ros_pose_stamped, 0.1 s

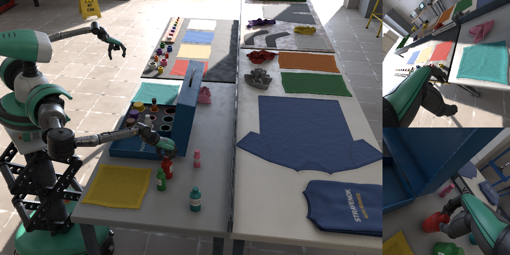R 409 -546 914, 0 0 -100, 97 -26 0, 18, tips 15 30 124, 24 62 125, 7 63 125, -9 40 61, -21 40 55. L 633 312 1040, 0 0 -100, -99 11 0, 66, tips 15 -6 125, 23 -88 126, 6 -87 126, -10 -40 66, -22 -39 59. Base. Camera -283 -1634 2002, 50 64 -58, 79 -61 0
right_pose: {position: {x: 0.4086, y: -0.5463, z: 0.9144}, orientation: {x: 0.793, y: 0.610, z: -0.001, w: 0.001}}
right_gripper: {position: 0.0175}
right_thumb: {thumb_x: 0.0152, thumb_y: 0.0298, thumb_z: 0.1240}
right_index: {index_x: 0.0240, index_y: 0.0619, index_z: 0.1253}
right_middle: {middle_x: 0.0065, middle_y: 0.0628, middle_z: 0.1249}
right_ring: {ring_x: -0.0094, ring_y: 0.0400, ring_z: 0.0609}
right_little: {little_x: -0.0209, little_y: 0.0395, little_z: 0.0552}
left_pose: {position: {x: 0.6329, y: 0.3117, z: 1.0404}, orientation: {x: 0.667, y: -0.745, z: 0.000, w: 0.002}}
left_gripper: {position: 0.0665}
left_thumb: {thumb_x: 0.0152, thumb_y: -0.0058, thumb_z: 0.1246}
left_index: {index_x: 0.0234, index_y: -0.0876, index_z: 0.1258}
left_middle: {middle_x: 0.0062, middle_y: -0.0870, middle_z: 0.1257}
left_ring: {ring_x: -0.0097, ring_y: -0.0403, ring_z: 0.0658}
left_little: {little_x: -0.0216, little_y: -0.0392, little_z: 0.0594}
base: {forward: 0.0000, left: 0.0000, turn_left: 0.000}

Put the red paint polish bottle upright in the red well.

right_pose: {position: {x: 0.4088, y: -0.5463, z: 0.9191}, orientation: {x: 0.793, y: 0.610, z: -0.001, w: 0.001}}
right_gripper: {position: 0.0028}
right_thumb: {thumb_x: 0.0164, thumb_y: 0.0432, thumb_z: 0.1203}
right_index: {index_x: 0.0229, index_y: 0.0558, index_z: 0.1230}
right_middle: {middle_x: 0.0061, middle_y: 0.0560, middle_z: 0.1219}
right_ring: {ring_x: -0.0095, ring_y: 0.0401, ring_z: 0.0588}
right_little: {little_x: -0.0209, little_y: 0.0401, little_z: 0.0533}
left_pose: {position: {x: 0.6331, y: 0.3118, z: 1.0402}, orientation: {x: 0.667, y: -0.745, z: 0.000, w: 0.002}}
left_gripper: {position: 0.0666}
left_thumb: {thumb_x: 0.0147, thumb_y: -0.0058, thumb_z: 0.1246}
left_index: {index_x: 0.0234, index_y: -0.0878, index_z: 0.1258}
left_middle: {middle_x: 0.0061, middle_y: -0.0872, middle_z: 0.1258}
left_ring: {ring_x: -0.0097, ring_y: -0.0402, ring_z: 0.0659}
left_little: {little_x: -0.0214, little_y: -0.0394, little_z: 0.0591}
base: {forward: 0.0000, left: -0.0001, turn_left: 0.000}
